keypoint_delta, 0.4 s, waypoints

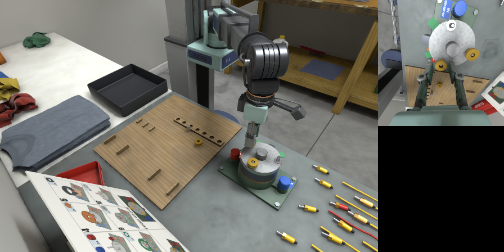R 148 450 431, 0 100 0, -45 0 -89, 35. Camera 581, -4 68 74, 100 6 0

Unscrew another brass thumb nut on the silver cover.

R500508500518500485482500515
